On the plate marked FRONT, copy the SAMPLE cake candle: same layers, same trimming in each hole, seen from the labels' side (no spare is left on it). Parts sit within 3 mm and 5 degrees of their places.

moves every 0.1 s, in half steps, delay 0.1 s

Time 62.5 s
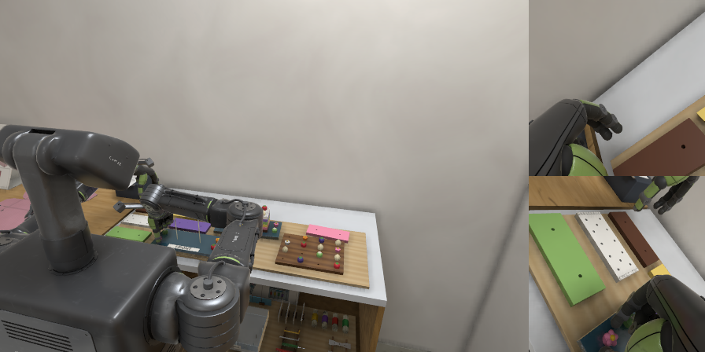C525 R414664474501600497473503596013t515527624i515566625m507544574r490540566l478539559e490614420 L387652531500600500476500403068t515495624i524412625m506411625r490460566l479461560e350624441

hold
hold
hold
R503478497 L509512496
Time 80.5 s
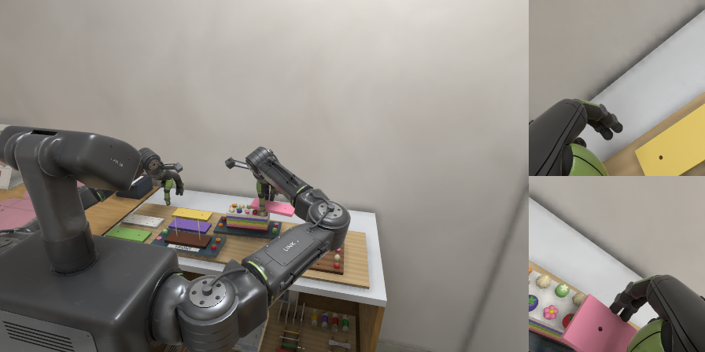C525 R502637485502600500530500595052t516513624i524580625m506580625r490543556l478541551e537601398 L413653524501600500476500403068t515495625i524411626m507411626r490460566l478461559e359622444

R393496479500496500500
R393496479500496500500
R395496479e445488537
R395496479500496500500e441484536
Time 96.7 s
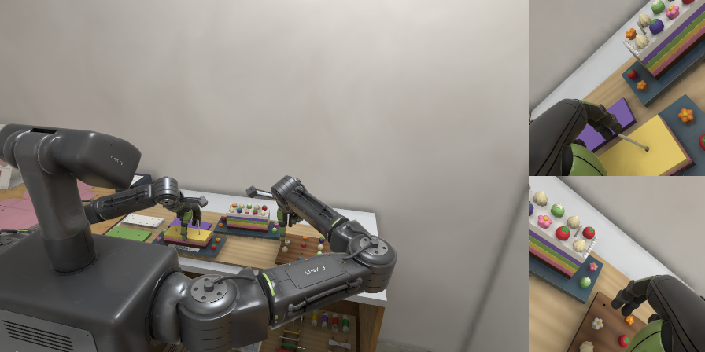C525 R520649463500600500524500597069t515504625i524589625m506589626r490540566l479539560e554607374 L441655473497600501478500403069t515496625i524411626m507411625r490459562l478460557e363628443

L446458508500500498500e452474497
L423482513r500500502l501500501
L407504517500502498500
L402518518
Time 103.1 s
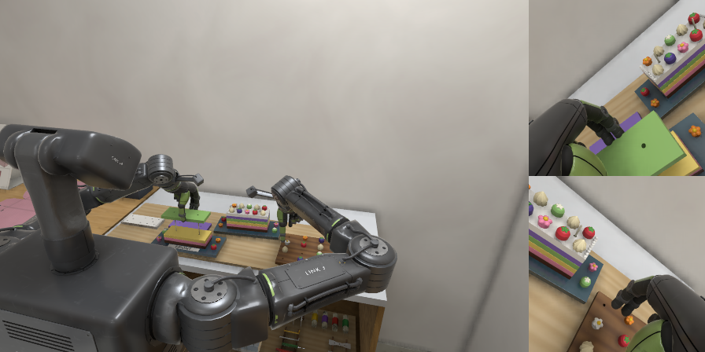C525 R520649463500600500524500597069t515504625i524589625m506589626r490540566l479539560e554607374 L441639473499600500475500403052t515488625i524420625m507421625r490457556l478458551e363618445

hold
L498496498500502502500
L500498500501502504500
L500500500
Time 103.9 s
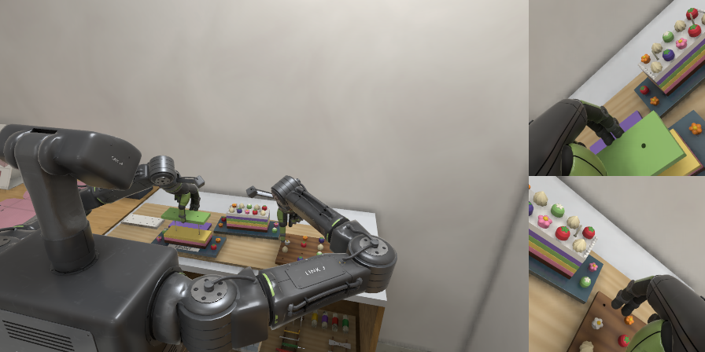C525 R520649463500600500524500597069t515504625i524589625m506589626r490540566l479539560e554607374 L441641473497600501474500403052t515488625i524420625m507421625r490457556l478458551e364618445

L498504498
L498506498
L498506498
hold
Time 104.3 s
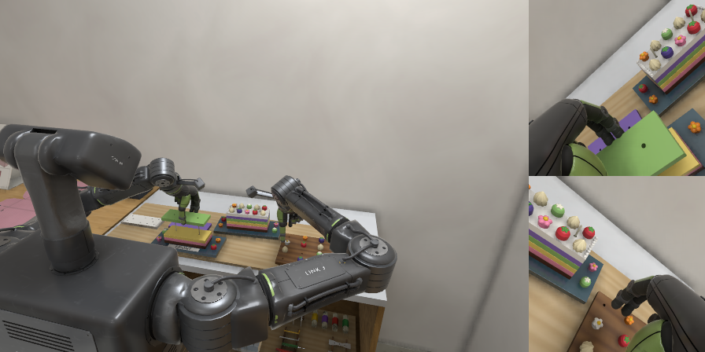C525 R520649463500600500524500597069t515504625i524589625m506589626r490540566l479539560e554607374 L441643473497600501475500403052t515488625i524420625m507421625r490457556l478458551e364620445

L498500498
hold
hold
hold
L498514498
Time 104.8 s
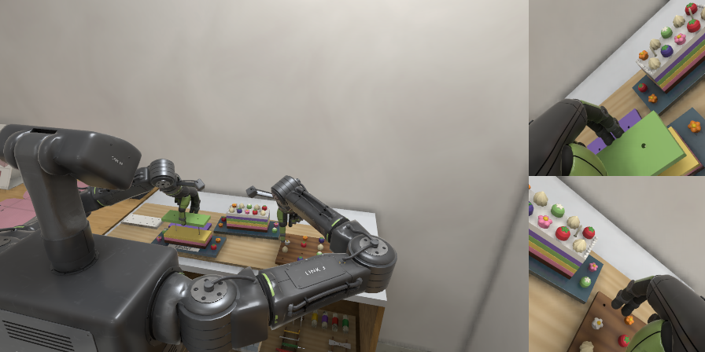C525 R520649463500600500524500597069t515504625i524589625m506589626r490540566l479539560e554607374 L441643473497600501475500403052t515488625i524420625m507421625r490457556l478458551e364620445

L498532498e491516496
L498546498e488520494
L498546498
L500536498
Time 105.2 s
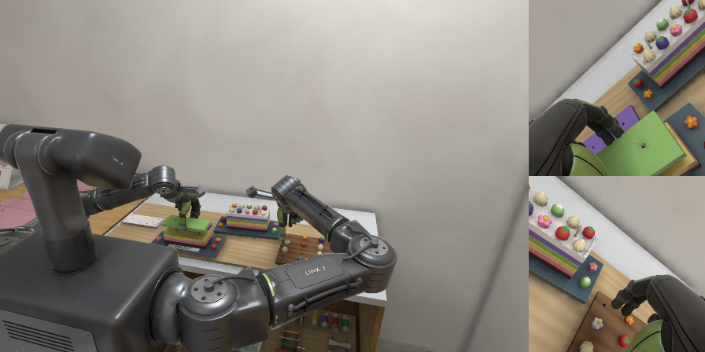C525 R520649463500600500524500597069t515504625i524589625m506589626r490540566l479539560e554607374 L441651473497600501474500403052t515488625i524420625m507421625r490457556l478458551e362624444

L498522498t500479497i499510499m500511497
L498510498t500493500i500503500m500504500
Lt500501500i500499500m500499500
L498498498t500503500i500497500m500497500
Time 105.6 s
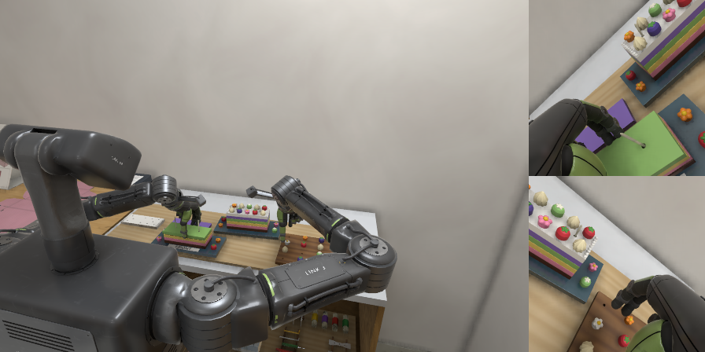C525 R520649463500600500524500597069t515504625i524589625m506589626r490540566l479539560e554607374 L441656473497600501474500403054t515489625i524420625m507420626r490457556l478458551e361626443

Lt500504500i500495500m500495500
Lt500507500i500491500m500491500r500502504l500501504
Lt500505500i500494500m500493500r500501504l500501503
Lr500502507l501502506
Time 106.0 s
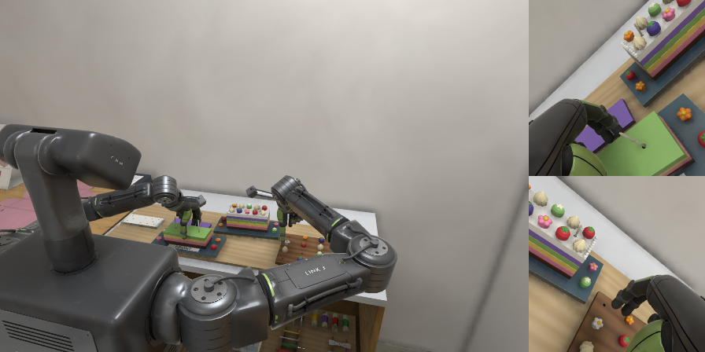C525 R520649463500600500524500597069t515504625i524589625m506589626r490540566l479539560e554607374 L441656473497600501474500403063t515493625i524415625m507415626r490457556l478459551e361626443

L498492498t501500500r500500504l500500503
L498476498t500499500m499500500r500500504l500500503
L497462505r500500502l500500502
L491462525500500498500r500500502
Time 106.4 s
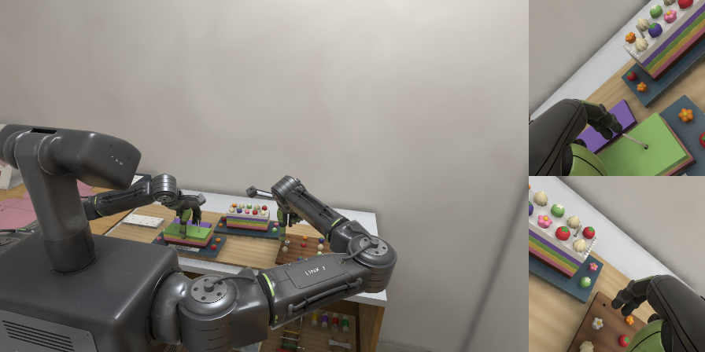C525 R520649463500600500524500597069t515504625i524589625m506589626r490540566l479539560e554607374 L441653473497600501475500403069t515496625i524411625m507411626r490459563l478460557e362625444

L484470549
L476484575500500498500r500500501l501500501
L473502588499500496500r500501501
L474522584
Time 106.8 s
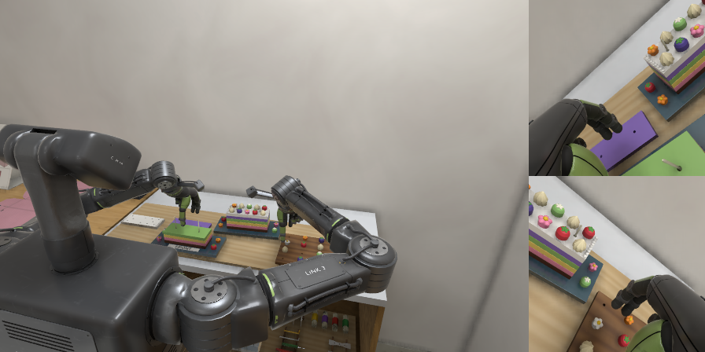C525 R520649462500600500524500597069t515504625i524589625m506589626r490540566l479539560e554607374 L438648484497600500474500403069t515495625i524411625m506411626r490459565l478460558e361621444

L479542568r500501501l500501501e495510497
L485560551502502498500
L490566535
L493554516
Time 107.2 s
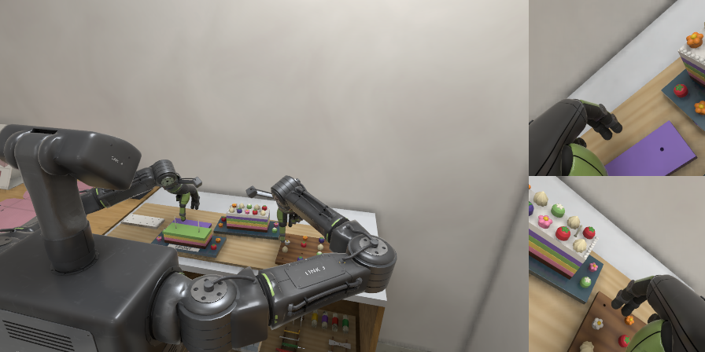C525 R520649463500600500524500597069t515504625i524589625m506589626r490540566l479539560e554607374 L434658500499600499474499404069t515495625i524411625m506411626r490460566l478461559e360625443

L497532503
L498512498
hold
hold
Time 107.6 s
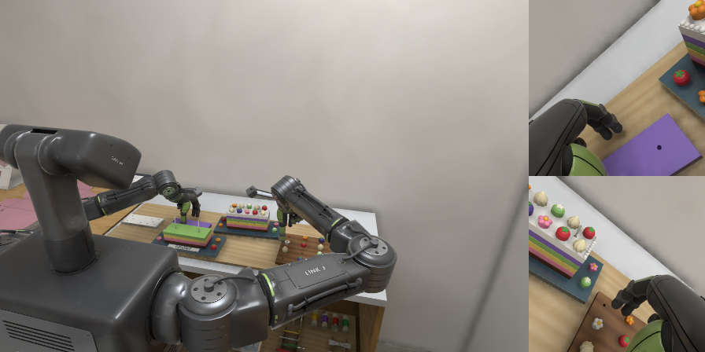C525 R520649463500600500524500597069t515504625i524589625m506589626r490540566l479539560e554607374 L433665502499600500474500404069t515495625i524411625m506411626r490460566l478461560e360628442

hold
L500502500500498498500
L500508500
L500512498
L499512496
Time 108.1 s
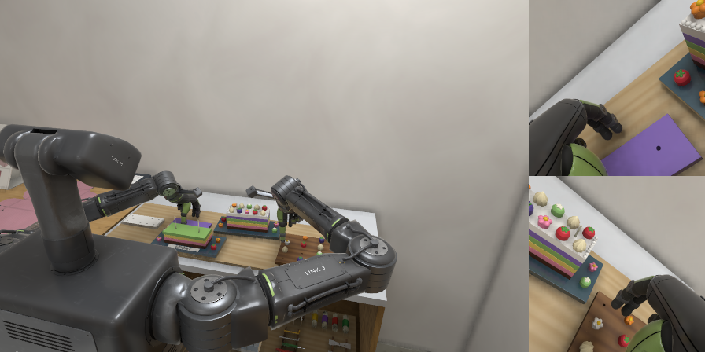C525 R520649463500600500524500597069t515504625i524589625m506589626r490540566l479539560e554607374 L433666502500600500474500403069t515495625i524411625m506411626r490460566l478461560e360629442

L498508498
L498504498t500495500i500506500m500506500
L498502498t500498500i500512500m500512500
L500502498t500501500i500512500m500512500
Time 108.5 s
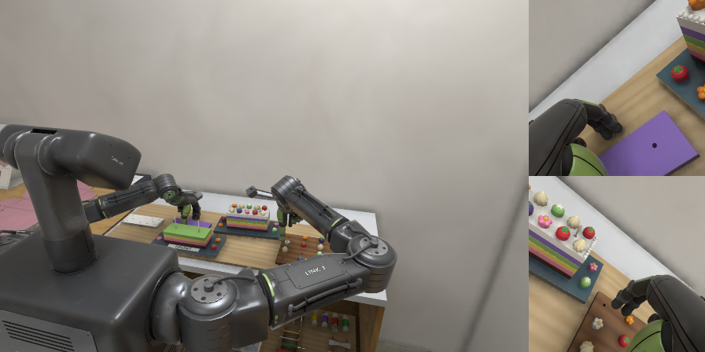C525 R520649463500600500524500597069t515504625i524589625m506589626r490540566l479539560e554607374 L433668502500600500474500403065t515494625i524414625m506414626r490460566l478461560e360629442

Lt500503500i500512500m500512500
Lt500497500i500500499m500500499
Lt501485499i499502499m500502498r500499498l501499498
Lt502474498i499505499m500505498r500500497
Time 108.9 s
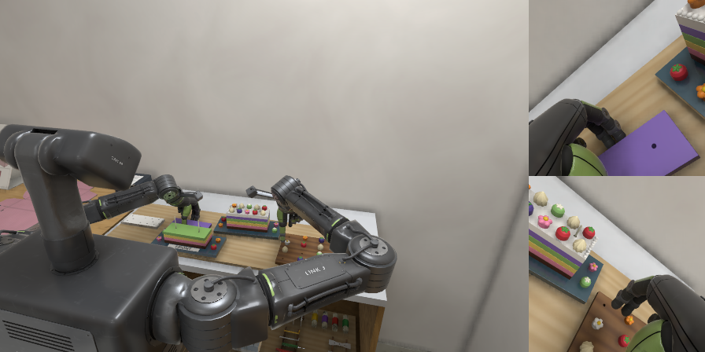C525 R520649463500600500524500597069t515504625i524589625m506589626r490540566l479539560e554607374 L434668502500600500474500403056t515495625i524424625m506424625r490460566l478461560e360630442

L498496498t502473497i499511499m500511497l501499497
L498488498t501477497i499513498m500512497r500500497
L497480497t501475496i499517497m500516496r500500497l501500498
L498470492l500500498
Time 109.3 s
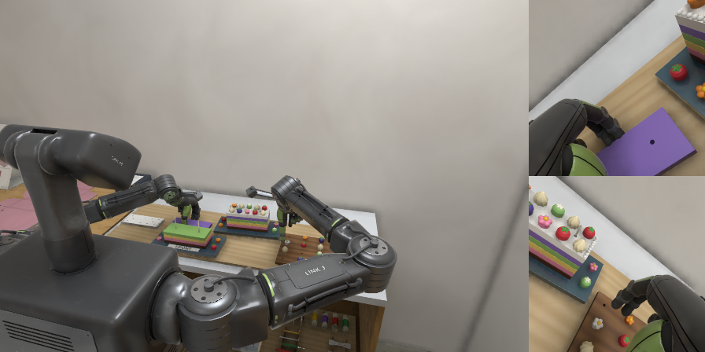C525 R520649463500600500524500597069t515504625i524589625m506589626r490540566l479539560e554607374 L433668502500600500474500403053t515490625i523422625m506422625r490460563l479460557e360629442

L501462487r500500497l500500498
L502442475t501472496i499514498m499513497l500500498
L505424460e500466508
L507420449500498500500r500499497l500499498e500462508
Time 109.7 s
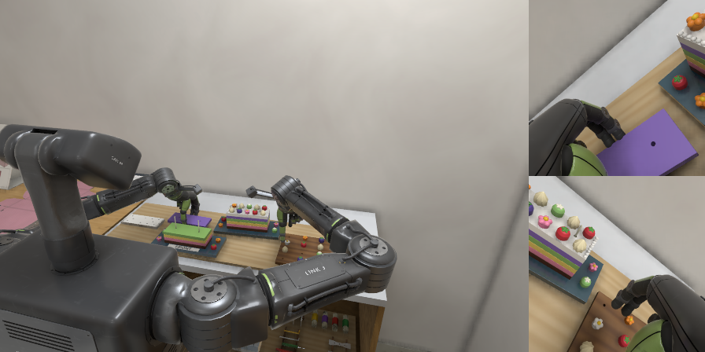C525 R520649463500600500524500597069t515504625i524589625m506589626r490540566l479539560e554607374 L434659499500600500474500403052t515491625i524424625m506424625r490460560l479460554e359626443

L509422441e504468507
L508430437e506470507
L510438436498500500500r500499499l500499498
L510460436
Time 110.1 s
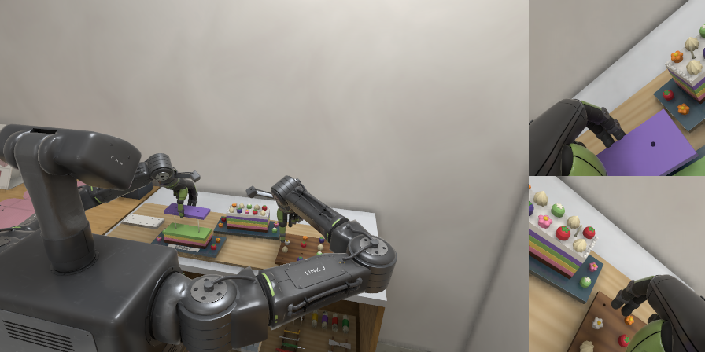C525 R520649462500600500524500597069t515504625i524589625m506589626r490540566l479539560e554607374 L436643487501600500475500403052t514491625i524424625m506424625r490459557l478459552e359619444

L510484438
L506502455498498500500r500499499
L502510475
L499508488
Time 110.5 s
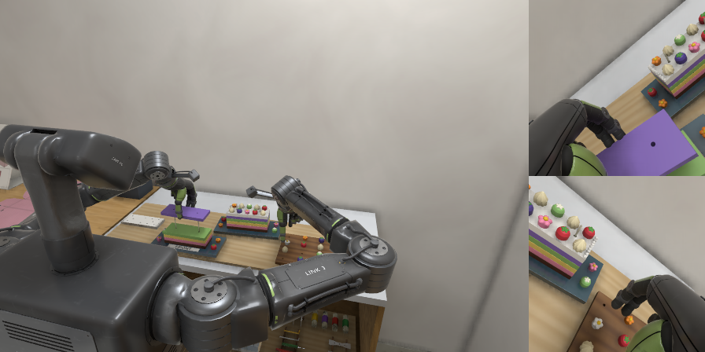C525 R520649462500600500524500597069t515504625i524589625m506589626r490540566l479539560e554607374 L438638475500600500476500403052t514491625i524424625m506424625r490458556l478458551e361617445

hold
hold
hold
L498498502502500498500
L499498504503498495500
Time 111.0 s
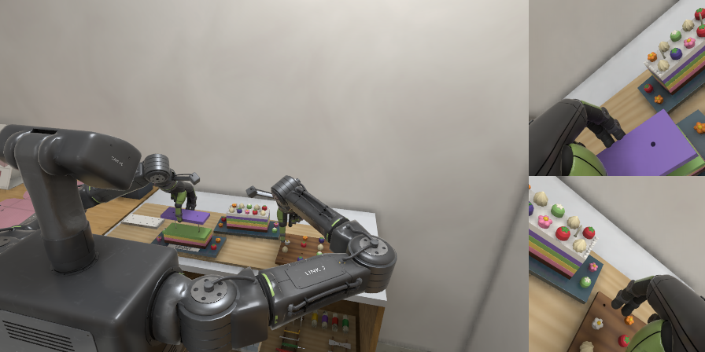C525 R520649463500600500524500597069t515504625i524589625m506589626r490540566l479539560e554607374 L438640474500600499476499403052t514491625i524424625m506424625r490458556l478458550e361618445

L497502503
L496504501
L498504500
L500504498
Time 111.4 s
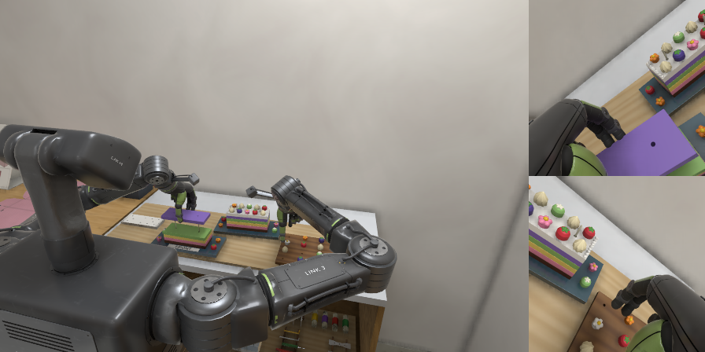C525 R520649463500600500524500597069t515504625i524589625m506589626r490540566l479539560e554607374 L438641475502600500477501403052t514491625i524424625m506424625r490458556l478458550e360619444

L500506498
L498506498
L498504498
L498504498
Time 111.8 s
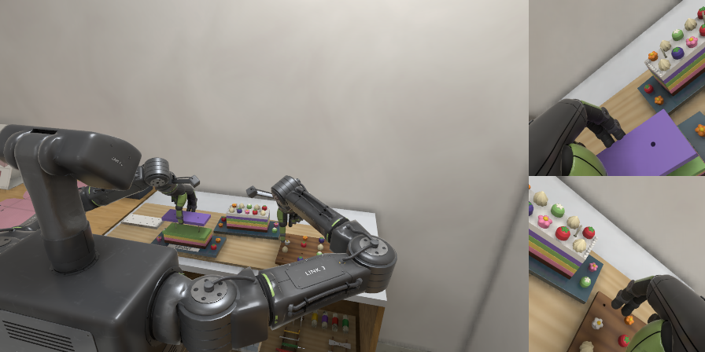C525 R520649463500600500524500597069t515504625i524589625m506589626r490540566l479539560e554607374 L438643475502600500477501403052t514491625i524424625m506424625r490458556l478458550e360620444

hold
Lt503472495r499499500
hold
hold
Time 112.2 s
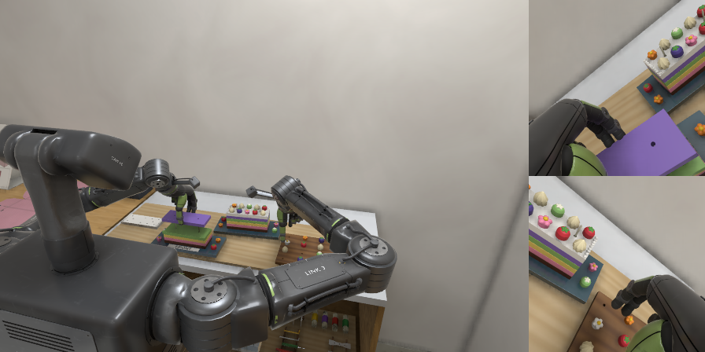C525 R520649463500600500524500597069t515504625i524589625m506589626r490540566l479539560e554607374 L438643475502600500477501403052t515491624i524424625m506424625r490457556l478458550e360621444

L498510498
L498526498
L498536498
L498536498
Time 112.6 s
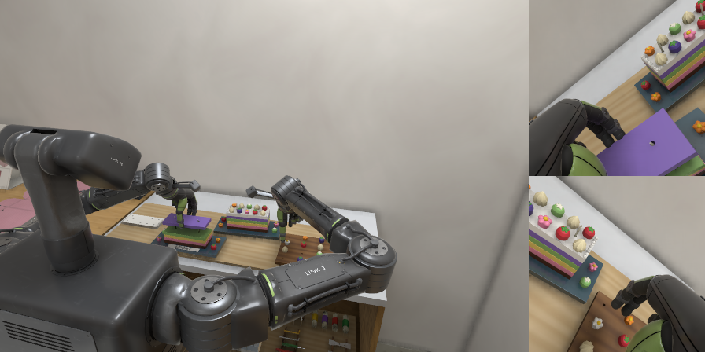C525 R520649463500600500524500597069t515504625i524589625m506589626r490540566l479539560e554607374 L438647475502600500477501403052t515491624i524423625m506424625r489457556l478458550e359622444

L498526498
L498516498t501479498i499511498m500510497
L498508498t500493500i500504500m500504500
Lt500501500i500499500m500499500
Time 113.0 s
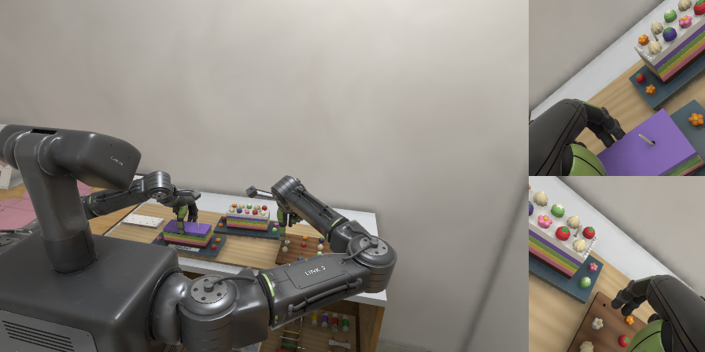C525 R520649463500600500524500597069t515504625i524589625m506589626r490540566l479539560e554607374 L438653475502600500477501403052t515491624i524423625m506423625r489457556l478458550e358626443

Lt500503500i500497500m500497500
Lt500504500i500495500m500495500
Lt500507500i500487500m500487500r500502503l501501504
Lt500504500i500490500m500490500r500501503l500501503
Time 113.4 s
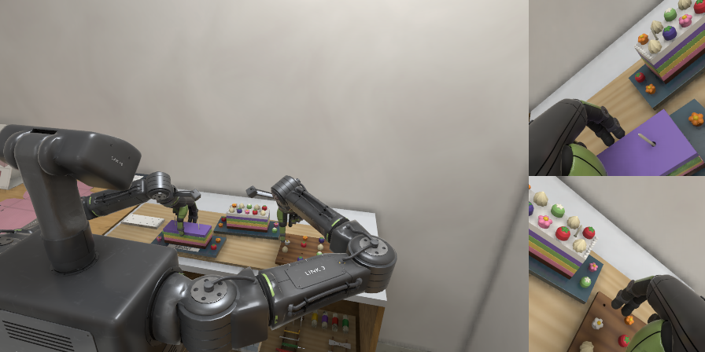C525 R520649463500600500524500597069t515504625i524589625m506589626r490540566l479539560e554607374 L438653475502600500477501403060t515495624i524419626m506419626r489457556l478458551e358626443

Lt500499500i500494500r500502507l501502506
L498496498t500497500m500499500r500500504l500501503
L498482498r500501503
L496466499r500500502l500500502
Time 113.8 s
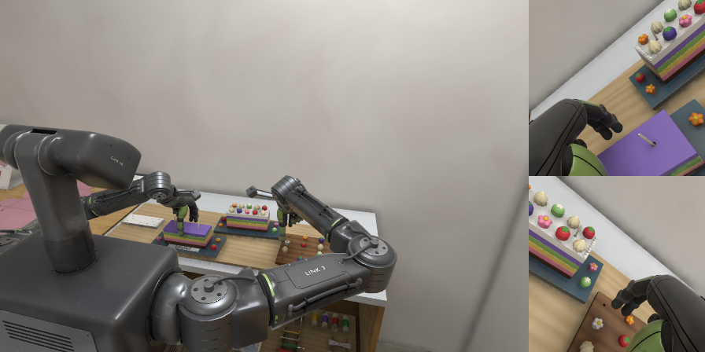C525 R520649463500600500524500597069t515504625i524589625m506589626r490540566l479539560e554607374 L438652475502600500477500403070t515496624i524411626m506411626r490459562l478460556e358626443

L489456505e497472505
L476458512r500500502
L451474528r500500502l501500502
L427492541500502502500
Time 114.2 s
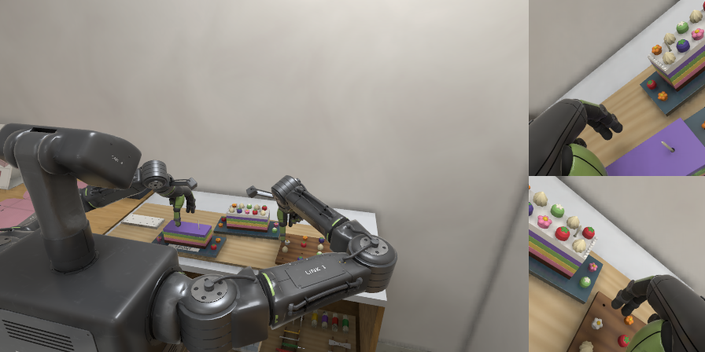C525 R520649463500600500524500597069t515504625i524589625m506589626r490540566l479539560e554607374 L435644477502600500477501403069t515495624i524411626m506411626r490459564l478460558e357621443

L415502550
L415512550r500501501
L417522550
L417530548
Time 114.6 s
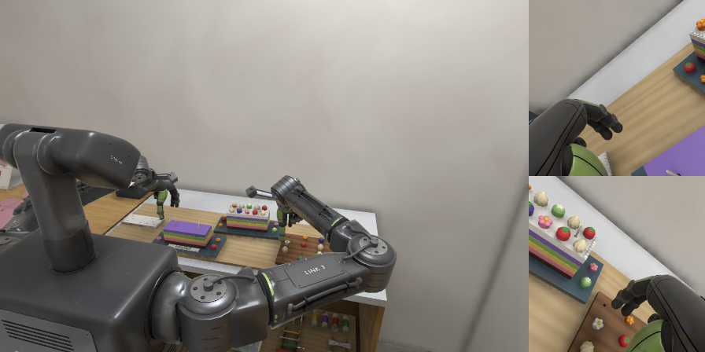C525 R520649463500600500524500597069t515504625i524589625m506589626r490540566l479539560e554607374 L417646488501600500476501403069t515495624i524411626m506411626r490459566l479461559e344621439

L419534549e451504472
L419534549500500500500
L418534547500502502500
L422534546
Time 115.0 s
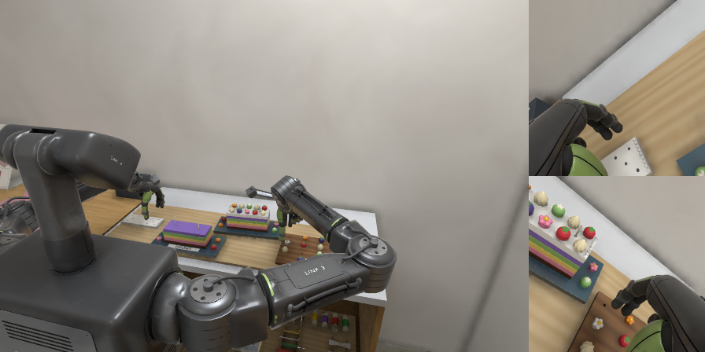C525 R520649463500600500524500597069t515504625i524589625m506589626r490540566l479539560e554607374 L399654500501600500476500403069t515495624i524411626m506411626r490460566l479461559e333623433

L437536537
L453534527
L476530514
L493524504
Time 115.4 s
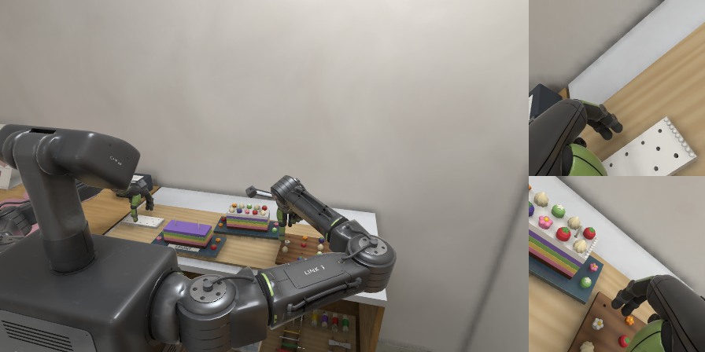C525 R520649463500600500524500597069t515504625i524589625m506589626r490540566l479539560e554607374 L387662508500600500475500403069t515495624i524411626m506411626r490460566l479461559e329625429

L500514498
L500502498
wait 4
L502498498
L503498497
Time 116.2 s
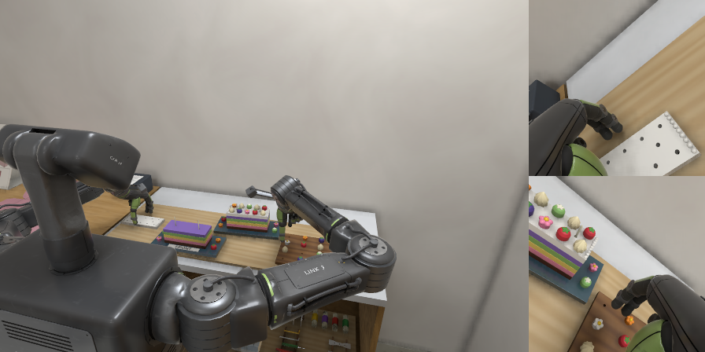C525 R520649463500600500524500597069t515504625i524589625m506589626r490540566l479539560e554607374 L387665508500600500475500403069t515495624i524411626m506411626r490460566l479461559e328626429

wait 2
L500496498
hold
L500498498
L499504496
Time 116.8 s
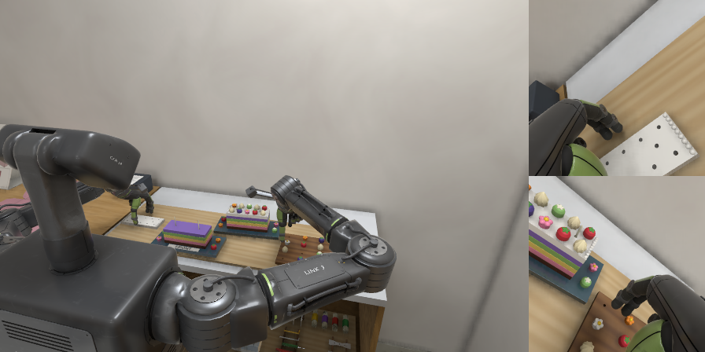C525 R520649463500600500524500597069t515504625i524589625m506589626r490540566l479539560e554607374 L387664508500600500475500403069t515495624i524411626m506411626r490460566l479461559e329626429

L497508497
L497512497
L500510498
L500506498
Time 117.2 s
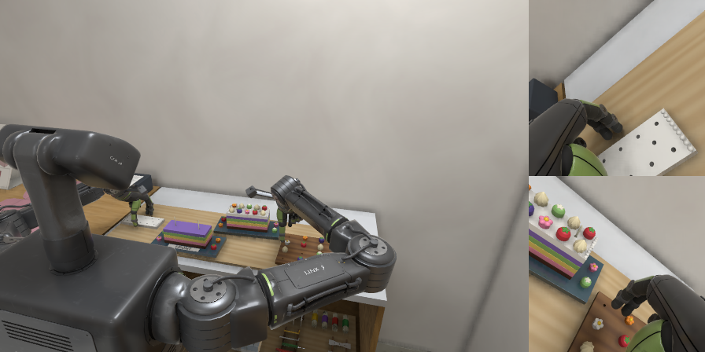C525 R520649463500600500524500597069t515504625i524589625m506589626r490540566l479539560e554607374 L387667507500600500475500403069t515495624i524411626m506411626r490460566l479461559e328627428

L500502498t500488500i500510500m500512500
L500500498
Lt500489500i500510500m500512500
Lt500501500i500500499m500501500
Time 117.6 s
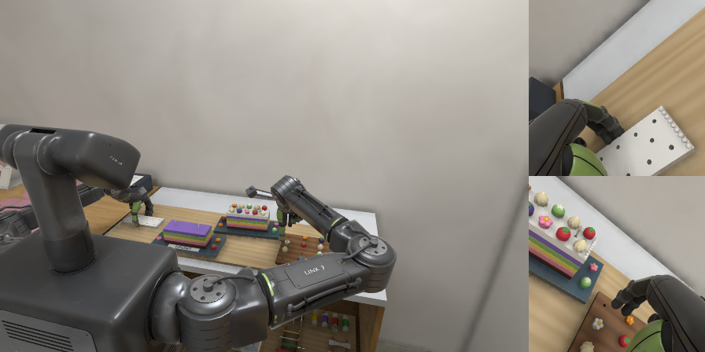C525 R520649463500600500524500597069t515504625i524589625m506589626r490540566l479539560e554607374 L387668507500600500475500403054t515489625i524419626m506420626r490460566l479461559e328627428

Lt501491499i499503499m500505498r500500499l500500499
Lt501480497i499508499m500509497r500500497l500500497
L500498498t502472495i499512499m500513496l501500497
L500494498t501474496r500500497
L500486498t501473495i499514498m500515496r500500497l501499498
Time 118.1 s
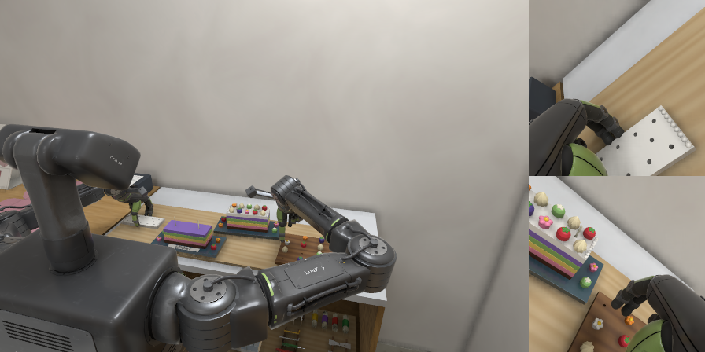C525 R520649463500600500524500597069t515504625i524589625m506589626r490540566l479539560e554607374 L387668507500600500475500403052t515487624i524419625m506420625r490460563l479461557e328627428

L505474495l501500498
L512472489t502475494i499514498m500515497r500500497l500500498
L530460479500500500500t503474494r500499497l500500498
L550446466e514482515
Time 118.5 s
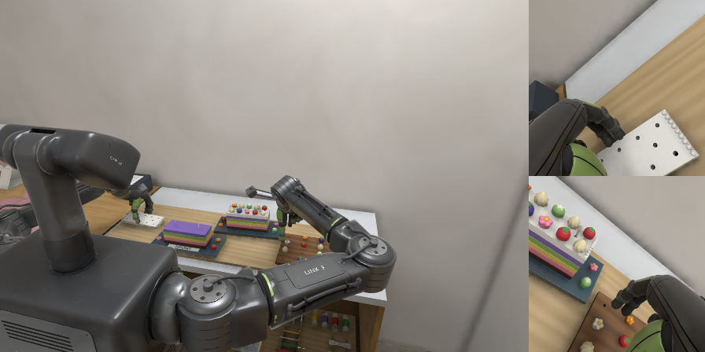C525 R520649463500600500524500597069t515504625i524589625m506589626r490540566l479539560e554607374 L388664507500600500476500403045t514483624i524423625m507423624r490460561l479460555e329626429

L562434457i498511498m499513497r500499497l500499498e521476522
L567434454
L567436454
L570438455t503472493r500499499l500499499
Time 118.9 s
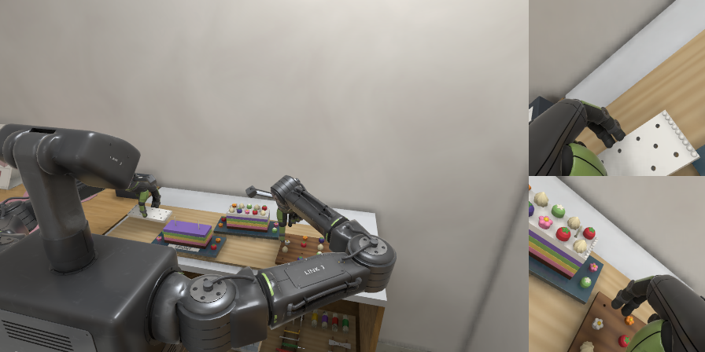C525 R520649463500600500524500597069t515504625i524589625m506589626r490540566l479539560e554607374 L400651498500600501476500403044t514484625i524424625m506424625r490459558l478459552e333622433

L571444453
L575454450
L578468447r500499499
L580484445e563488527
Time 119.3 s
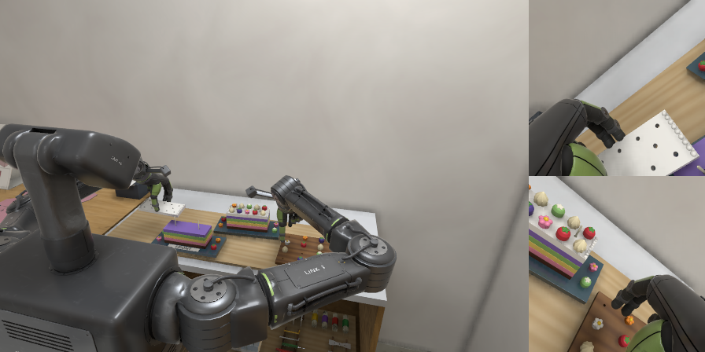C525 R520649463500600500524500597069t515504625i524589625m506589626r490540566l479539560e554607374 L418639487500600500476500403044t514484625i523424625m506424625r490458557l478458551e346618440

L578494447e563494523
L571498453e562498519
L555502461e550498513
L533506474
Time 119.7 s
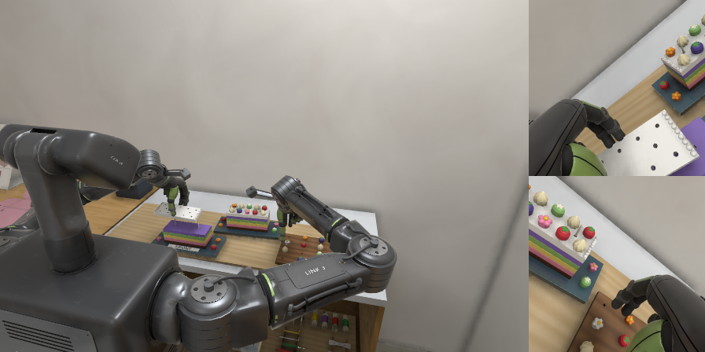C525 R520649463500600500524500597069t515504625i524589625m506589626r490540566l479539560e554607374 L433638477500600500476500403044t514484625i523424625m506424625r490458556l478458551e356617444

L515506486
hold
hold
hold
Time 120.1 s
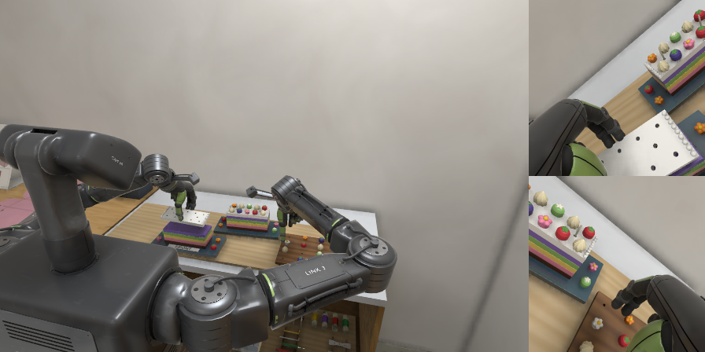C525 R520649463500600500524500597069t515504625i524589625m506589626r490540566l479539560e554607374 L438639474500600500476500403044t514484625i523424625m506424625r490458556l478458551e360617445

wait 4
L496498499
hold
hold
hold
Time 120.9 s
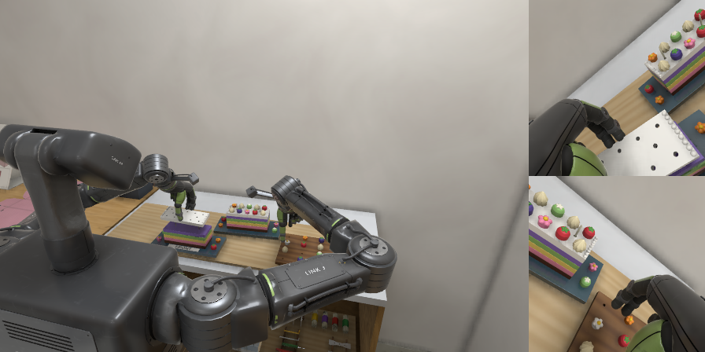C525 R520649463500600500524500597069t515504625i524589625m506589626r490540566l479539560e554607374 L438639474500600500475500403044t514484625i523424625m506424625r490458556l478458551e360617445

L498490500496500501500
L498484502492498500500t504472493r499499499
L501486504485498499500
L501496506484498500500
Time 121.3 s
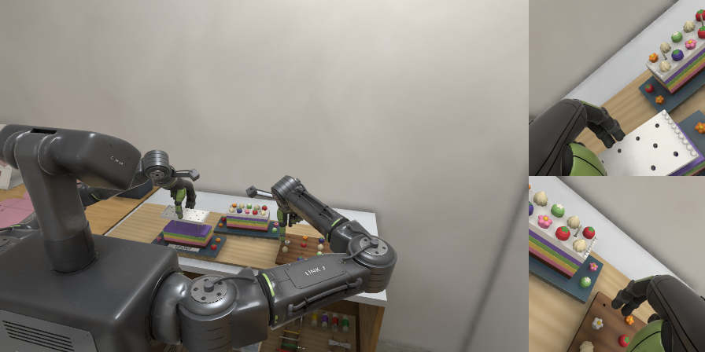C525 R520649463500600500524500597069t515504625i524589625m506589626r490540566l479539560e554607374 L438638474500600495476496403044t515484625i523424625m506424625r490457556l478458551e361617445

L499504506486498501500
L499506504490498500500
L498504500496500499500
hold
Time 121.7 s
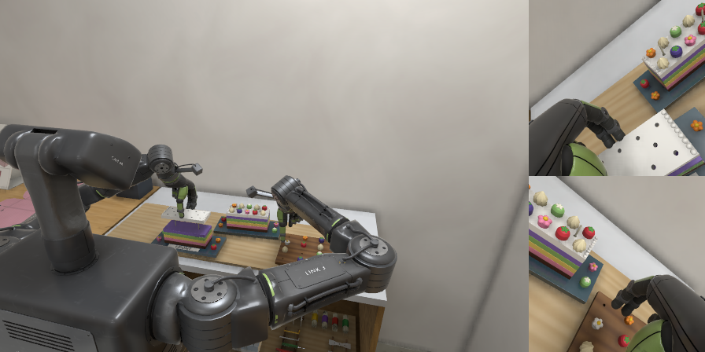C525 R520649463500600500524500597069t515504625i524589625m506589626r490540566l479539560e554607374 L439639475500599486478486404044t515484625i523424625m506425625r489457556l478458551e363616445

hold
L498496498
hold
L498498498
L496500499500502500500
L496502499
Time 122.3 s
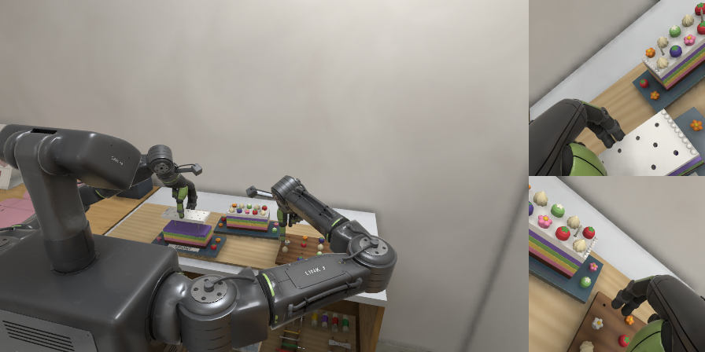C525 R520649463500600500524500597069t515504625i524589625m506589626r490540566l479539560e554607374 L438639475500599486477486404044t515484625i523424625m506425625r489457556l478458551e363617445

L498504498
L498506498
L498508498
L498508498
